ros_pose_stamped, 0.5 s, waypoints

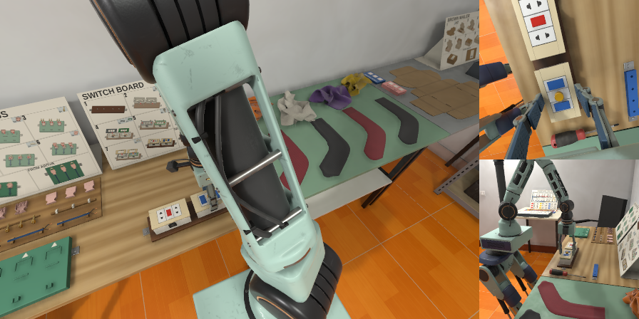R 375 56 74, 0 0 -100, 100 4 0, 66. Base. Camera -8 106 687, 60 -25 -76, -38 -93 0
pose: {position: {x: 0.3752, y: 0.0560, z: 0.0744}, orientation: {x: -0.692, y: -0.722, z: 0.001, w: 0.001}}
gripper: {position: 0.0657}
base: {forward: 0.0000, left: 0.0000, turn_left: 0.000}

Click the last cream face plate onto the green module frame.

pose: {position: {x: 0.3752, y: 0.0560, z: 0.0715}, orientation: {x: -0.692, y: -0.722, z: 0.001, w: 0.001}}
gripper: {position: 0.0769}
base: {forward: -0.0001, left: 0.0000, turn_left: 0.000}
